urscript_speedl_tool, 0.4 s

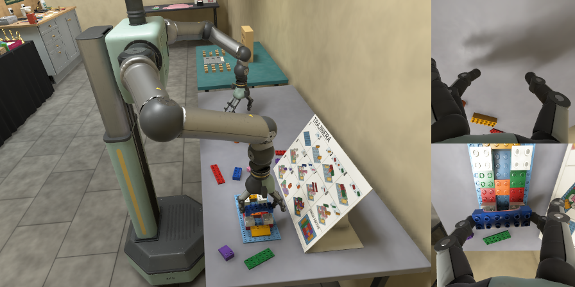R 104 715 651, 0 100 1, 99 -1 14, 89, tips 0 -56 145, 23 83 143, 0 51 147, -23 77 145. L 103 738 1389, 0 100 1, 89 -1 46, 76, tips 0 48 145, 23 -102 129, 0 -46 146, -23 -101 131. Base. Camera 1558, -3 57 82, 100 6 0

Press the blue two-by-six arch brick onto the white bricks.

speedl(in_tool([-0.019, 0.001, 0.024, 0.00, -0.01, 0.11]), a=5) # right
rq_move(106) # right
set_thumb([0.000, 0.000, 0.000]) # right
set_index([0.000, 0.000, 0.000]) # right
set_middle([0.000, 0.000, 0.000]) # right
set_ring([0.000, 0.000, 0.000]) # right
speedl(in_tool([0.000, 0.000, 0.000, 0.00, 0.00, 0.00]), a=5) # left
rq_move(101) # left
set_thumb([0.000, 0.000, 0.000]) # left
set_index([0.000, 0.000, 0.000]) # left
set_middle([0.000, 0.000, 0.000]) # left
set_ring([0.000, 0.000, 0.000]) # left
set_base([0.000, 0.000, 0.000])
